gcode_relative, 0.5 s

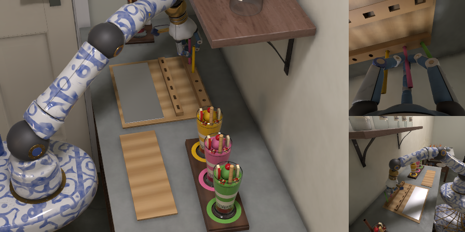R 597 382 931, 28 10 -96, 63 74 26, 6, tips 0 -13 146, 10 5 146, -8 5 146. Base. Camera 207 -1151 2053, 16 73 -67, 98 -21 0

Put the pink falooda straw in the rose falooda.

G91 G1 X-5.1 Y-6.3 Z47.9 A-0.2 B-0.4 C0.0 S0.0
